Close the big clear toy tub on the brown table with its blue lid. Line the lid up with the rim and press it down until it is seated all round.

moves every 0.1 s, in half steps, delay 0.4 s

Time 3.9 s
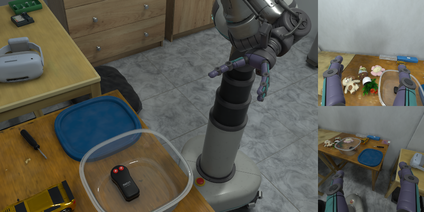C543 R514601511449541424416494554083t500450596i508549597m492549597e576582582 L538586360433523429430515570083t500550596i508451597m492451597e533553429

hold
Le512492506
Le532480513
Le546476518
Le549476519
L490502503499502496500t500496500i500504500m500504500
L470506507498508491500t500493500i500507500m500507500
L449512515498514484500t500490500i500510500m500510500e460518513
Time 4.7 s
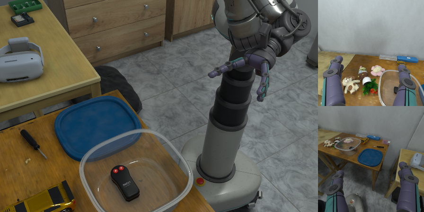C543 R514601511449541424416494554083t500450596i508549597m492549597e576582582 L538586360433523429430515570083t500550596i508451597m492451597e536551430

L433518524496520478500t500489500i500510500m500510500e448524524
L426526535497522475500t500490500i500511500m500511500e453526535
L428530544497524475500t500492500i500511500m500511500e468520541
L432534550495524474500i500511500m500511500e473520545
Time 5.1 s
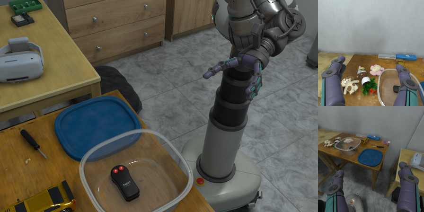C543 R514601511449541424416494554083t500450596i508549597m492549597e576582582 L533587361432526432434519573078t500545596i508456597m492456597e541549433

L438538554495524474500t500495500i500511500m500511500e473526547
L443542557495524474500t500495500i500504500m500504500e473530547
L448544561497524475500t500493500i500505500m500505500e475534551
L454544562497524475500t500492500
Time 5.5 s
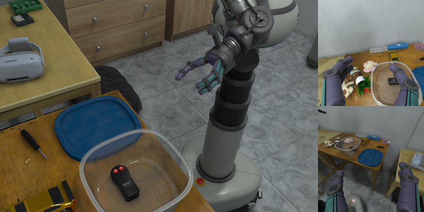C543 R514601511449541424416494554083t500450596i508549597m492549597e576582582 L517593370427537443452532582054t500534596i508468597m492468597e531554440

L458546564495524474500t500498499i500505499m500505499
L464546559497522475500t500483496i500517496m500517496
L471540551497520480500t500498500i500501500m500501500
L475536543499516481500t500499500e511506529
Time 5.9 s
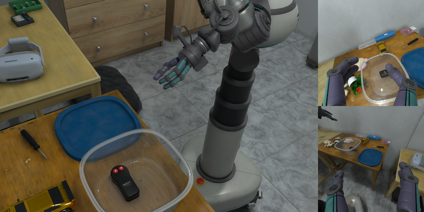C543 R514601511449541424416494554083t500450596i508549597m492549597e576582582 L505603383426551455475542587041t500528596i508476597m492476597e525560451

L477540547497516480500e544464509
L477546559496522478500e558448497
L476552568497524475500e542466496
L476556568495524474500e520486500
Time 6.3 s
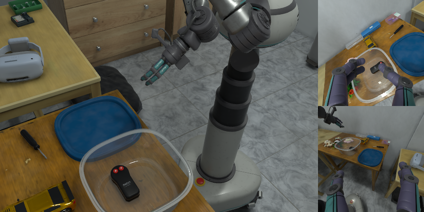C543 R514601511449541424416494554083t500450596i508549597m492549597e576582582 L497613395430562465498547588023t500518595i508484596m492484596e522568462

L477560567495524474500e506494498
L482562566497524472500e496498491
L485562564497524472500e488500484
L486566562497524472500e479502478
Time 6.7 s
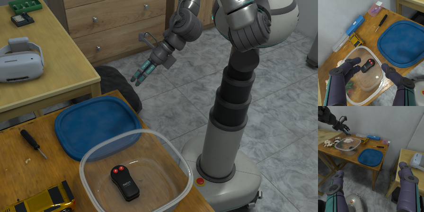C543 R514601511449541424416494554083t500450596i508549597m492549597e576582582 L493622407436572473517548586032t500522596i508479597m492479597e532560463

L487568560497524475500e471508474
L490570557497524475500e463518477
L493572555497524472500e458530487
L494576549497524472500e454540489
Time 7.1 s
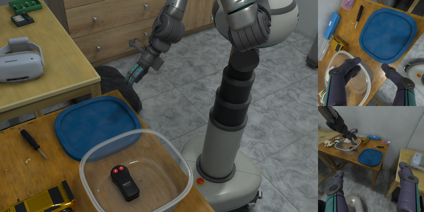C543 R514601511449541424416494554083t500450596i508549597m492549597e576582582 L488638423450585481545544578032t500522596i508479597m492479597e531560462

L497578542497524475500e451546481
L499578536497524475500
L501568524497520480500
L501552512498514487500
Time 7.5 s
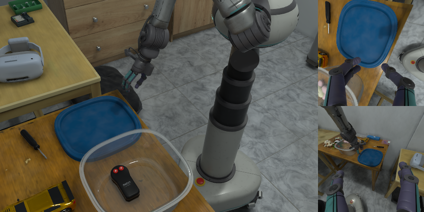C543 R514601511449541424416494554083t500450596i508549597m492549597e576582582 L486654436466593487566534567032t500522596i508479597m492479597e523564458

L501532504498508491500
hold
hold
hold
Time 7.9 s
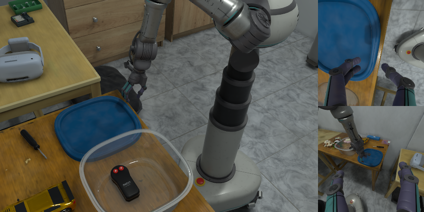C543 R514601511449541424416494554083t500450596i508549597m492549597e576582582 L486670443480597489581523554032t500522596i508479597m492479597e513575452

L499512498
L496524498
L493530498
L492532496
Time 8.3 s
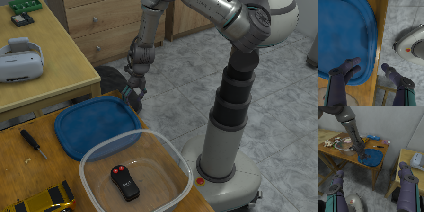C543 R514601511449541424416494554083t500450596i508549597m492549597e576582582 L486673443482598489583521552032t500522596i508479597m492479597e510578450

L495530496
L496526498
L499518498
L499512498
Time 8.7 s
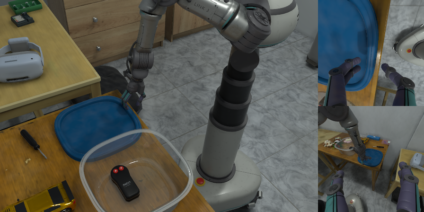C543 R514601511449541424416494554083t500450596i508549597m492549597e576582582 L485678443482598489583521552032t500522596i508479597m492479597e509582452

hold
L500502500
hold
hold
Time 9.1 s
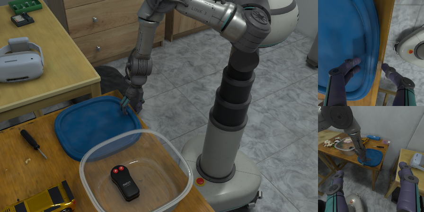C543 R514601511449541424416494554083t500450596i508549597m492549597e576582582 L484683442482598489583521552032t500522596i508479597m492479597e507588453

L500500500t500499500i500502500m500502500
L500502500t500495500i500505500m500505500
hold
Li500505500m500505500
Lt500496500i500505500m500505500
Lt500501500i500505500m500505500
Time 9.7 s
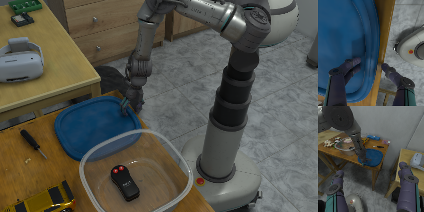C543 R514601511449541424416494554083t500450596i508549597m492549597e576582582 L484684442482598489583521552032t500522596i508479597m492479597e507589454

Li500505500m500505500
Lt500501500i500506500m500506500
L500502500i500506500m500506500
Li500506500m500506500
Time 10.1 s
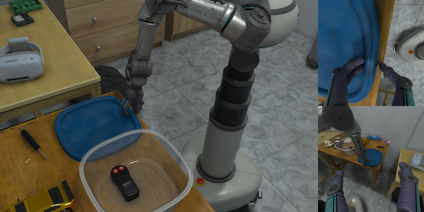C543 R514601511449541424416494554083t500450596i508549597m492549597e576582582 L484684442482598489583521552023t500519596i508484597m492484597e507589454

Li500501499m500501499
L500500500t500491498i500507497m500507497
L500488500t500482494i500512494m500513494
L500472500t500477490i500516492m500516492
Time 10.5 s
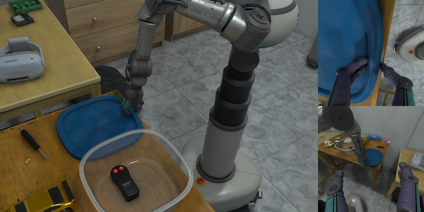C543 R514601511449541424416494554083t500450596i508549597m492549597e576582582 L484684442482598489583521552019t500519596i508490597m492489597e507589454

L500454500497500502500
L503438500495500506500i500517491m500517491
L504422502494500512500
L503412500490500517500t500480491
L505410496487500520500
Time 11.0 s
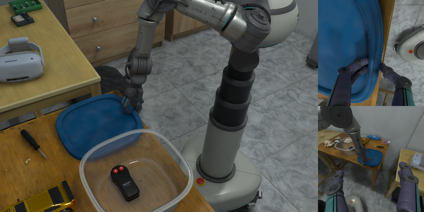C543 R514601511449541424416494554083t500450596i508549597m492549597e576582582 L484681442482598489583521552015t500517595i508491597m492491597e508586452

L510412490489500518500
L519422471492500513500
L529438451495500506500e546460501
L540460436e529480506
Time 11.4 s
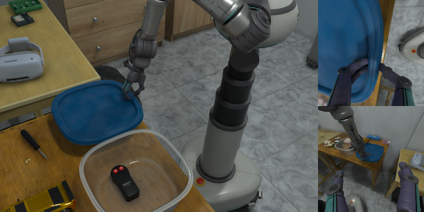C543 R514601511449541424416494554083t500450596i508549597m492549597e576582582 L484665442474595484581531550014t500517595i508491597m492491597e516573457

L545478427e509492498
L544490422e491498482
L544498422e480498463
L541502425e474498452
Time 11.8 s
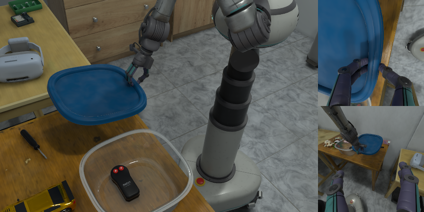C543 R514601511449541424416494554083t500450596i508549597m492549597e576582582 L488648436465591478577542548014t500517595i508491597m492491597e528562461

L526502451e482502466
Le494502489
hold
hold
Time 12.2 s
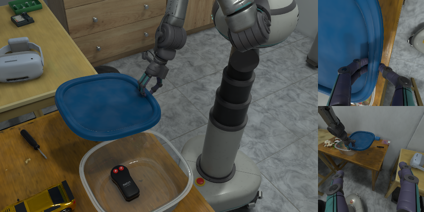C543 R514601511449541424416494554083t500450596i508549597m492549597e576582582 L498645419465591478577542548014t500517595i508491597m492491597e527560456

hold
L503502480
L506504458502500499500
L516506441503500498500
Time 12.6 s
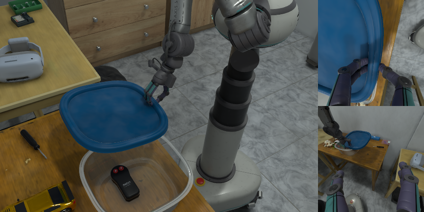C543 R514601511449541424416494554083t500450596i508549597m492549597e576582582 L502646413465591478577542548014t500517595i508491597m492491597e525560452

L528508430503500498500
L537510425502500496500
L544514428
L545518437
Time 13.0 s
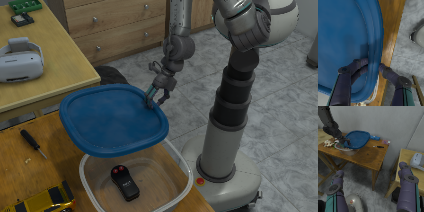C543 R514601511449541424416494554083t500450596i508549597m492549597e576582582 L502646410465591478577541548014t500517595i508491597m492491597e523560448

L542520446500500500500
L533518461
L522516476
L512508489
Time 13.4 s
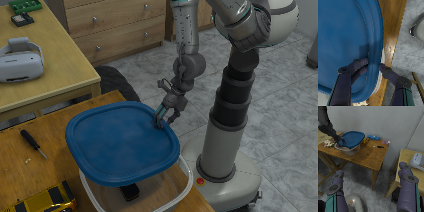C543 R514601511449541424416494554083t500450596i508549597m492549597e576582582 L510649393468593480579538549014t500517595i508491597m492491597e520562431

hold
hold
L500510500500500497500
L500518500502500496500
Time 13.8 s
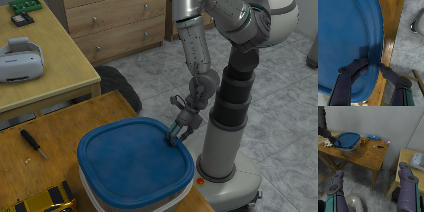C543 R514601511449541424416494554083t500450596i508549597m492549597e576582582 L517653385468593481579538549014t500517595i508491597m492491597e519567420

L500518500
L500514500502500499500
L500510500500500497500
L497506500500500497500
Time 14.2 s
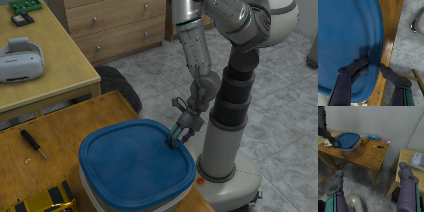C543 R514601511449541424416494554083t500450596i508549597m492549597e576582582 L518654384469593481579537549014t500517595i508491597m492491597e518568420

L493502498502500499500
L491500494503500498500
L491500494502500496500
L495500496502500496500
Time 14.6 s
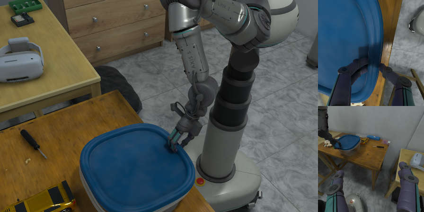C543 R514601511449541424416494554083t500450596i508549597m492549597e576582582 L518658384471594482580534550014t500517595i508491597m492491597e517571418

L496500498504500495500
L496500498504500495500
L498500497504500495500
L499500498504500495500
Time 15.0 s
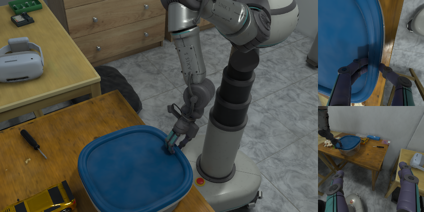C543 R514601511449541424416494554083t500450596i508549597m492549597e576582582 L516659383473595483581532550014t500517595i508491597m492491597e517571417

hold
hold
hold
L500500500499500498500t500490496i500509496m500509496
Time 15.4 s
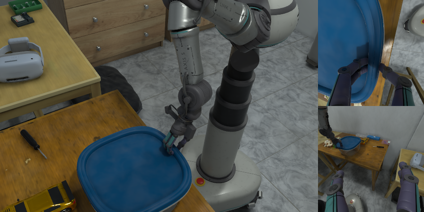C543 R514601511449541424416494554083t500450596i508549597m492549597e576582582 L516659382477596486582527551014t500517595i508491597m492491597e518570416

Lt500499500i500501500m500501500
Lt500501500i500499500m500499500
hold
Lt500501500i500499500m500499500
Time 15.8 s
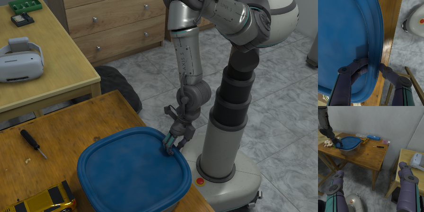C543 R514601511449541424416494554083t500450596i508549597m492549597e576582582 L516659382479597487582525551014t500517595i508491597m492491597e519570416

Lm500499500
Lt500505500i500495500m500495500
Lt500508501i500490500m500490500
hold
Lt500503501
Lt500499500
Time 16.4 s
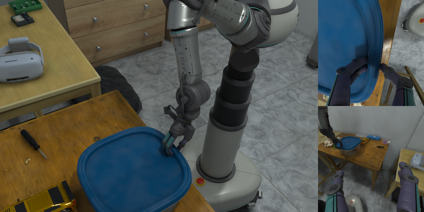C543 R514601511449541424416494554083t500450596i508549597m492549597e576582582 L516659382479597487582525551019t500519595i508489597m492489597e518570416

hold
L503494500t500497500
L504484502t500497500
L505472504
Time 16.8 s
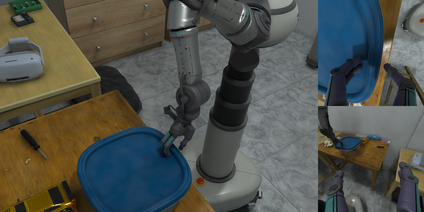C543 R514601511449541424416494554083t500450596i508549597m492549597e576582582 L516659382479597487582525551035t500526596i508479597m492479597e518570416

L506464505501500502500
L508470504
hold
hold
hold
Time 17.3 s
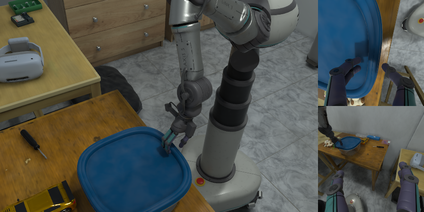C543 R514601511449541424416494554083t500450596i508549597m492549597e576582582 L516656383479597487582525551033t500523596i508479597m492479597e520567418

L488496494t500496500i500504500m500504500
L476494485498498501500t500495500i500506500m500506500
L465494479497492502500t500495500
L455494473496488505500t500494500i500506500m500506500
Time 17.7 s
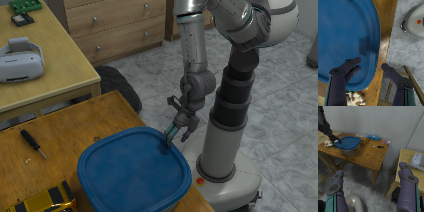C543 R514601511449541424416494554083t500450596i508549597m492549597e576582582 L517652383479597487582525551032t500522596i508479597m492479597e521564420

L449494471493486508500t500494500i500506500m500506500
L447498469492482509500t500494500i500506500m500506500
L447504469493482510500t500494500i500506500m500506500
L449508468494484509500t500494500i500506500m500506500
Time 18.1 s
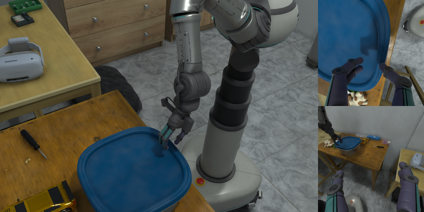C543 R514601511449541424416494554083t500450596i508549597m492549597e576582582 L513651380478597485580526553024t500518596i508483597m492483597e520566421

L451516471496488505500t500494500i500506500m500506500
L457524475498492504500t500494500i500506500m500506500
L473528483t500494499i500506499m500506499
L488528491498500501500t500496498i500504498
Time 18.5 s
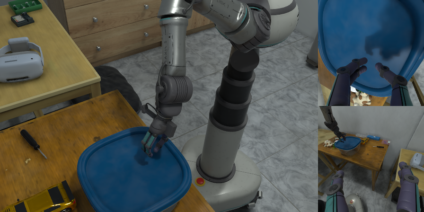C543 R514601511449541424416494554083t500450596i508549597m492549597e576582582 L501651373475594477571534561011t500512596i508490597m492490597e516570421

L495522496t500493496i500507497m500507497
L499516498t500490495i500509496m500509496
L500514500t500493497i500506498m500506497
L500518500t500493497i500507497m500507497
